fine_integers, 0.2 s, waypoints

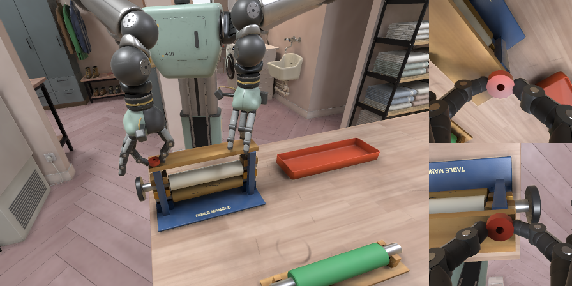R 617 14 215, -1 0 -100, 38 -92 0, 21, tips 0 -21 144, 23 78 145, 0 18 145, -23 81 145. L 475 256 215, -1 -1 -100, -95 30 0, 21, tips 0 20 144, 23 -80 145, 0 -19 146, -23 -79 145. Base. Camera 1071 243 544, -85 -12 -52, -11 99 -5
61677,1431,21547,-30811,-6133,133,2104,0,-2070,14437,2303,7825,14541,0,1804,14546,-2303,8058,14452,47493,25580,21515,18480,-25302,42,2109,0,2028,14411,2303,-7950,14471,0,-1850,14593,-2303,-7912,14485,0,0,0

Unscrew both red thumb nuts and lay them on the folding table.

61842,1426,21692,-28609,-12894,49,612,0,-52,13567,2303,7851,14516,0,-1009,13223,-2303,8047,14460,47481,25658,21618,23694,-20494,68,621,0,24,13556,2303,-7939,14479,0,1173,13086,-2303,-7875,14502,3,-11,3
